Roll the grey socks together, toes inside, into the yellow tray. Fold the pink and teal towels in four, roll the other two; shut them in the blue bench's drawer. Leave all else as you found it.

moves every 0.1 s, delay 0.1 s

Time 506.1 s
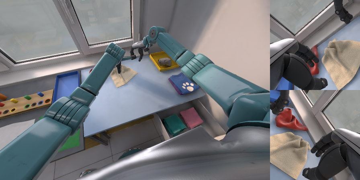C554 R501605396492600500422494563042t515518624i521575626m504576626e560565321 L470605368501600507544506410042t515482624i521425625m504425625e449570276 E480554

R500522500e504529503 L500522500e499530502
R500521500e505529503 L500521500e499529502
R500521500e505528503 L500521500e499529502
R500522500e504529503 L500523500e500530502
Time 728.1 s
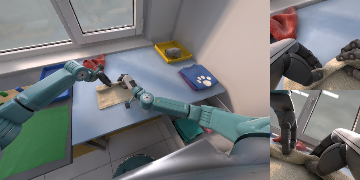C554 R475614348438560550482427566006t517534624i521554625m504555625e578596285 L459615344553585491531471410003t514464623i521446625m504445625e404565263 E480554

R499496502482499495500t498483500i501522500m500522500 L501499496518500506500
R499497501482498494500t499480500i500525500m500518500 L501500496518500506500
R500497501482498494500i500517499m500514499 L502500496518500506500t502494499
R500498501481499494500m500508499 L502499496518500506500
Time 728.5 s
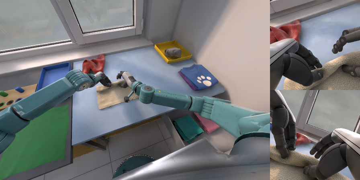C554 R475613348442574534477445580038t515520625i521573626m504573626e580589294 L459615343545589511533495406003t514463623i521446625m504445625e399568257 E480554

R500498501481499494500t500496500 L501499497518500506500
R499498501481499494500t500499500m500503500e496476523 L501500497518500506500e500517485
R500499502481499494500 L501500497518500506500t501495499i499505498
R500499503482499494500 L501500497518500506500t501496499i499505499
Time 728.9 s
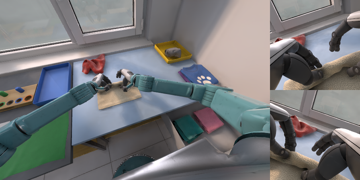C554 R475612347448585511472471591054t515512625i521581625m504581625e579580303 L459614343537586534532523408003t515463623i521446625m504445625e398575250 E480554

R500499502482499494500 L501501497518500506500t501497499i499504499m501502499
R499499501481499494500 L501501497519500506500t501498500
R499501501481499495500 L501501497519499506500t501499500i500504499m500502500e509521482
R499502502482498495500 L501501497518499506500i500503499
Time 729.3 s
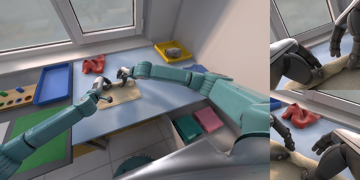C554 R475612348456589487469499595054t515512625i521581625m504581625e575572310 L460614342530577556528549417003t515463624i521445626m504445625e400584243 E480554

R500502502482499494500 L501502498518500506500t501499500
R499501502483499495500 L500502498517500506500
R499501501489499497500 L500503498511500504500t500499500
hold
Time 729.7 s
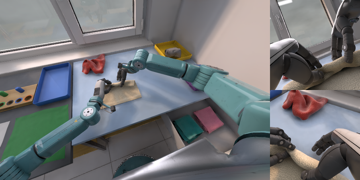C554 R475613347463585464469525591054t515512625i521581625m504581625e569568314 L460613341524563574523570433004t515464624i521445626m504445626e405591236 E480554

Re500496502
Lt500501500
R500500500
hold
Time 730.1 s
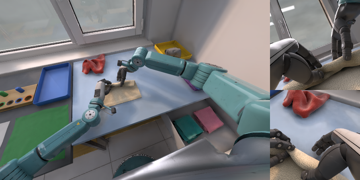C554 R475613347464584460468529590054t515512625i521581625m504581625e568567315 L460613341523560576522573436004t515464624i521445626m504445626e406593235 E480554

R500499500t500506500i500494500m500495500
R501498501501500500500t500512500i500489500m500489500
R501496501503500500500t500512500i500488500m500488500
R502495501505500500500t500511500i500489500m500488500 Li500502500
R502494502506499499500t500502499i500498500m500499500
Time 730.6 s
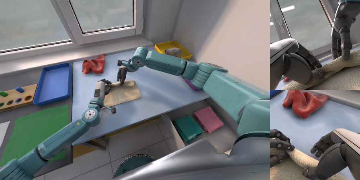C554 R475613347464585461468528591039t515520625i521573625m504574625e569566315 L460613341523560576522573435004t515464624i521445626m504446626e406593235 E480554

R502494502507499499500t500506498i500496499m500498499
R502496503507499499500t500503500i500497500m500497500
R502498503508499498500t500502500i500498500m500498500
R502499504508500497500t500504499i500497499m500498500
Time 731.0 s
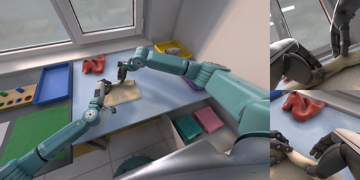C554 R476610349465589470468519593023t515528624i521565625m504567625e570566315 L460613341523560576522573436004t515464624i521445626m504446626e406593235 E480554

R502498503508500497500t500499500i500501500m500501500
R502500503508499498500t500502500i500498500m500499500
R501503502506499499500t500499501i500501501
R500506501504500500500t500501500
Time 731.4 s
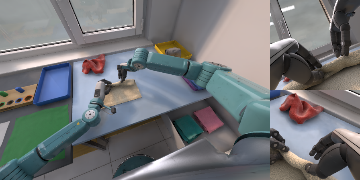C554 R477610350469593481467509594020t515530624i521564625m504566625e571566315 L460613341523560576522573436004t515464624i521445626m504446626e406593235 E480554

R500507501503500500500t500505499i500497499m500498500 Li500502499
R500507500t500499500i499500500m500499500
R500507500501500501500i500501500
R500507500502500501500
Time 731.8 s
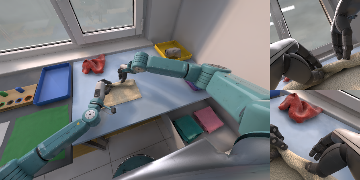C554 R478612351469594485467504594016t516532624i521562625m504564625e571567314 L460613341523560576522573435004t515464624i521445626m504446626e406593235 E480554

R501507500
R500507499
R500506500501500500500
R500504500
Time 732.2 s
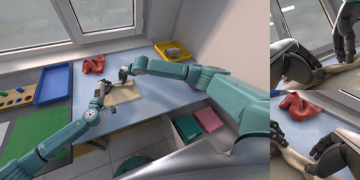C554 R478615351468594487467502594020t516529624i521564625m504564625e572569313 L460613341523560576522573435004t515464624i521445626m504446626e406593235 E480554

hold
Rt499500501
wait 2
Rt499503500i500498500m500498500
Rt499506499i500496500m500496500
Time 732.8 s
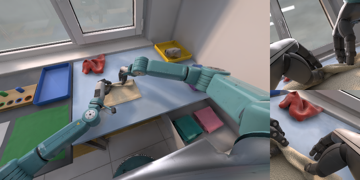C554 R478616351468594487467502594020t516529625i521564625m504564625e572569313 L460614341523560576522573435004t515464624i521445626m504446626e406593235 E480554

R500502499i500496500m500496500
Rt499505500i500495500m500496500
Rt499504500i500495500m500495500
Rt499504500i500495500m500495500
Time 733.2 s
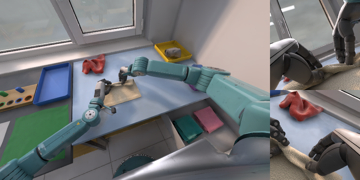C554 R478616351468594487467502594011t516534625i521560625m504559625e572569313 L460613341523560576522573436004t515464624i521445626m504446626e406593235 E480554

Rt499506500i500494500m500495500
Rt499501500i500494500m500494500
Rt499501499i500493499m500493499
Ri500491499m500492499
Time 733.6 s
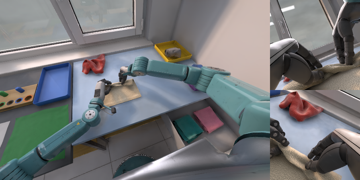C554 R478615351468594487467501594007t516533626i522556627m504556627e572569313 L460613341523560576522573436004t515464624i521445626m504446626e406593235 E480554

Ri500492498m500492499
Rt499509498i499496498m501497498
Rt500516496i498494497m501495496
Rt500520494i499494497m501493495
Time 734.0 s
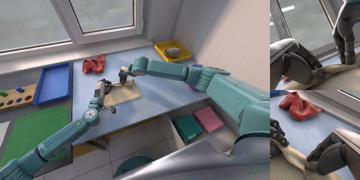C554 R478615351468594487467501594003t516532625i521547625m504553627e572569313 L460613341523560576522573435004t515464624i521445626m504446626e406593235 E480554

hold
Rm500493497
R501502500
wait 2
R501502499
hold
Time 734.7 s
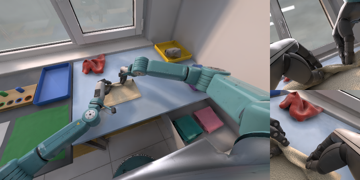C554 R478615351468594487467501594000t516535625i521543623m503552626e572569313 L460613341523560576522573436004t515464624i521445626m504446626e406593235 E480554

Rt501517495
R501502499
Rm501493497
Rt501518494
Ri499497499m501492497
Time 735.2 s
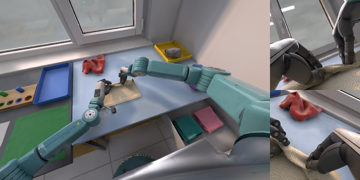C554 R478615350468594487467501594000t515536625i521543623m503553626e572569313 L460613341523560576522573435004t515464624i521445626m504446626e406593235 E480554

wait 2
Ri500495498
hold
R501501500t501516495i500496498m501493497
R501498500499500500500t500508497i500504501m501500498
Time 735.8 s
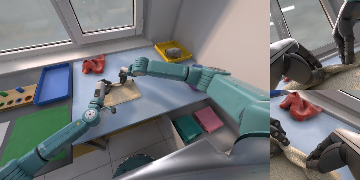C554 R478615350468594487467501594000t516537625i521545624m504552627e572569313 L460613341523560576522573435004t515464624i521445626m504446626e406593235 E480554

R500495501498500499500t500496499i501515502m500510499
R500490502498500498500t500491500i501520502m500515500
R502487502498500497500t499489500i500520500m500512499
R505488502498500494500
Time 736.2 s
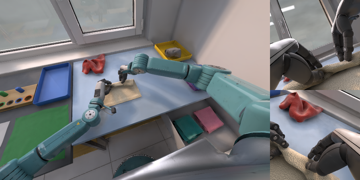C554 R478612350470594485467504594015t516532625i522560626m504564626e572568313 L460613341523560576522573435004t515464624i521445626m504446626e406593235 E480554

R508489503499500492500t500497500i499504500m500501499e497485508
R509490502500499491500
R510491502500499489500t500501500m500499500
R511494503500499487500i500499500
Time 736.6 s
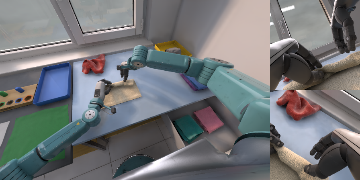C554 R481608351479596484467508594026t515526625i521567625m504567625e571562316 L460613341523560576522573435004t515464624i521445626m504446626e406593235 E480554

R510497503501498487500
R508498502501498490500
R506500502501499493500
R503500501500500496500
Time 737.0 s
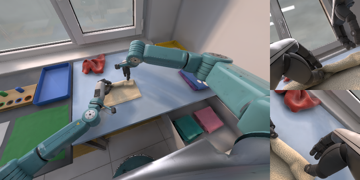C554 R486606352497599485467513593024t515527624i521566625m504567625e568558318 L460613341523560576522573435004t515464624i521445626m504446626e406593235 E480554

hold
hold
hold
R499502502498499499500
R498504505495497498500
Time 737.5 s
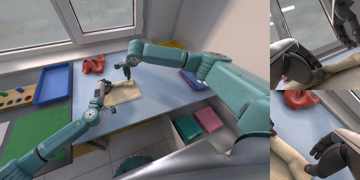C554 R487606352500599485467514593024t515527624i521566625m504567625e567558318 L460613341523560576522573435004t515464624i521445626m504446626e406593235 E480554

R498505507491496496500
R498507508488496495500
R497510508487497495500
R497514506487498495500
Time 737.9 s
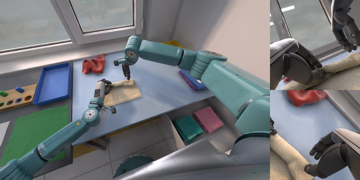C554 R486608354506596473464527589024t515527624i521566625m504567625e561557319 L460613341523560576522573435004t515464624i521445626m504446626e406593235 E480554

R498513504490499496500
R499509502493499497500
R500504501
R500502501499500500500
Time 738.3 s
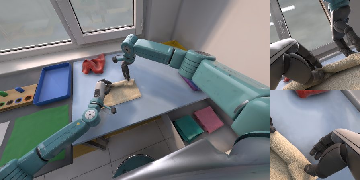C554 R486613356512590459464543583024t515527624i521566625m504567625e553557319 L460613341523560576522573435004t515464624i521445626m504446626e406593235 E480554

hold
R500500500
hold
L500499501496500499500t500502501i500500499m500499500
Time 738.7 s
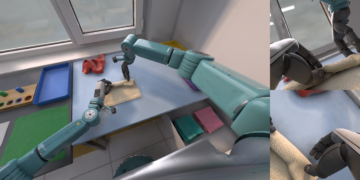C554 R486613356512590458464544583024t515527624i521566625m504567625e552557319 L460613341523560576522573435004t515464624i521445626m504446626e406593235 E480554

L499498503490500497500t500508501i500492500m500491500
L499497503485500495500t500514501i500485500m500485500
L500497502483500494500t500515500i500484500m500488499
L500497500483500494500t499514500i500488500m500488500
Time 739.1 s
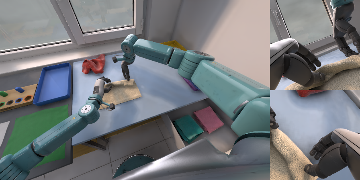C554 R486613356512590458464544583024t515527624i521566625m504567625e552557319 L460613342526568568525564427016t516469624i521438626m504438626e404589238 E480554

L500497500483500494500t499512499e489479517
L499496501483499495500t499509499
L499495502482499497500t499506500
L497493502482499499500t500499501
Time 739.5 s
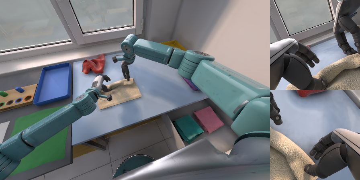C554 R486613356512590458464544583024t515527624i521566625m504567625e552557319 L459612341532582548531539413043t515484624i521426626m504426625e399581245 E480554

L495492501483498502500t500496501
L493491500484498505500
L493491500484498505500e500475519
L492492500485499505500
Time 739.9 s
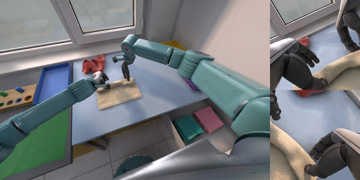C554 R486613356512590458464544583024t515527624i521566625m504567625e552557319 L457609341528592527532518407041t515482625i521426626m504426625e398572253 E480554

L492494501485499506500
L490496501485500507500
L489497501485500508500
L489498501486500508500
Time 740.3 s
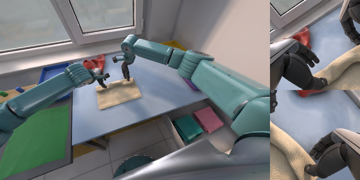C554 R486614356512590458464544583024t515527624i521566625m504567625e552557319 L453607340519598506532500405040t515481625i521426626m504426625e400564260 E480554

L490499501486501508500
L491499501489501506500
L495499500494500503500
hold
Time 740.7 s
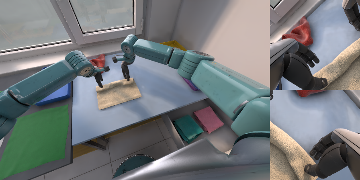C554 R486614356512590458464544583024t515527624i521566625m504567625e552557319 L448607340510599489532486406040t515481625i521426626m504426625e404558266 E480554

hold
hold
R500498499503500501500 L500501502t500495500i500507500m500505500
R501495498507500502500 L499503504499501499500
R501493497511500504500 L497505506498502499500t500495500i500506500m500505500
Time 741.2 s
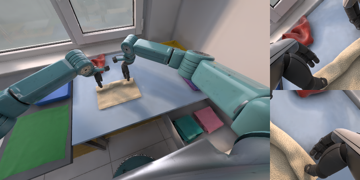C554 R486613356512591459464542583024t515527624i521566625m504567625e553557319 L448607340509599488532486406038t515480625i521427626m504427625e404558266 E480554

R501492497513500506500 L496506507t500495500m500504500
R501493496513500506500 L497507506500502500500t500496499i500504499m500502499
R501495497513500506500e521501498 L499509504501502500500t500498500i500501500m500502500
R501502498509500504500 L499511502502501501500t500499500
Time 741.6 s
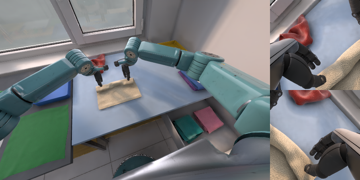C554 R486610355505597476462524589024t515527624i521566625m504567625e562558319 L447609343510599486530484406026t515474624i521434626m504433625e406558267 E480554

R501509499506500503500 L500511500503500501500i500499500
R500513499504500502500 L500511499504500501500
R501513499504500502500 L500510499504500501500
R500510499503500501500 L500509499504500501500
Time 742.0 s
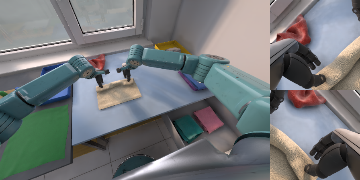C554 R486613355500599487461512591024t515527624i521566625m504567625e566560318 L447613343508599490529488405024t515473625i521434625m504434625e406561266 E480554

R500507499503500501500 L500506499503500501500
R500504499
L500502500
L500502500
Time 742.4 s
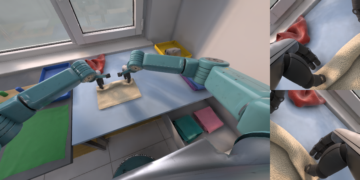C554 R486616355498600491461508592024t515527624i521566625m504567625e568562317 L447616343507600494529492405024t515473624i521434625m504434625e405563264 E480554

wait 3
Rt500505500i500495500m500495500 Lt500495500i500505500m500505500
R500502499
Rt500505500i500494500m500495500 Lt500495500i500505500m500506500
Rt500506500i500494500m500495500 L500502500t500495500i500505500m500506500
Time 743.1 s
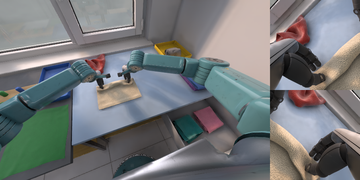C554 R486616355498600491461508592017t515530625i521562626m504562625e568562317 L447616343507600494529492405017t515470625i521438625m504438626e405563265 E480554

Ri500494500m500495500 Lt500495500i500505500m500506500
Rt500506500i500494500m500495500 Lt500494500i500506500m500506500
Rt500507499i500493499m500495500 Lt500493500i500506500m500506500
Rt500503499i500493499m500495500 L500502500t500492499i500506499m500506499
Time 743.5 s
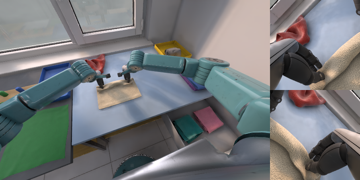C554 R486616355498600491461508592009t515533625i521556626m504557626e568562317 L447616343507600494529492405008t515467625i522444626m504444626e405563265 E480554

Ri500493499m500494500 Lt500497499i499507499m500507499
Ri500494499m500493499 Li499507499m500507499
Ri500494498m500493499 Li500507498
Rt500506499i499496499m500497499 Lt501490497i500505498m501502498
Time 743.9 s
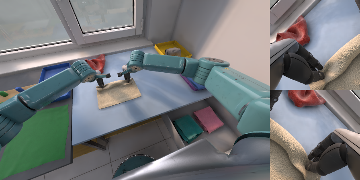C554 R486616355498600491461507592005t515532625i522551626m504552626e568562317 L447616343507600494529492405002t515466625i521449626m503450626e405563264 E480554

Rt501513497i499494498m501497498 Lt501483495i499506497m501503497
Rt501518494i498490496m501495496 Lt502478493i498509496m501504497
Rt502519494i498488495m501494496
R501503499m500494497
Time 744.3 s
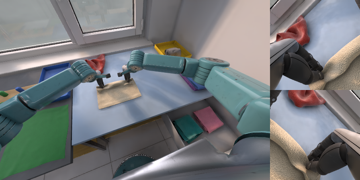C554 R486616355498600491461507592001t515534625i521550626m504551626e568562317 L447616343507600494529492405000t514465625i521452625m504451625e405563265 E480554

L499502499t503480494e498497500
R501503499
R501503499 L500502498
R501503498
hold
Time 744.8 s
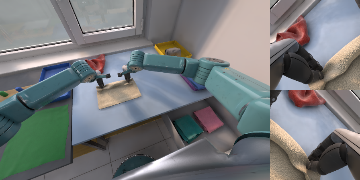C554 R486616354498600491461507592001t514535625i519550625m504551625e568562317 L447616343507600494529492405000t513465625i520451625m504451625e404562265 E480554

hold
R501503499 L500503498
R502503498
hold
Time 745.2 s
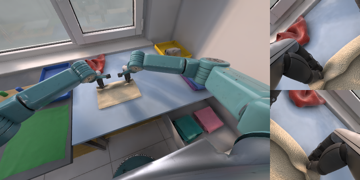C554 R486616354498600491461507592001t514535625i519550625m504551625e568562317 L447616342507600494529492405000t513465625i520451625m504451625e404562264 E480554

hold
hold
R499502503500500500500 L498501503
R498501508501500500500 L497500507501500501500
R496499513502500501500 L495499512503500501500
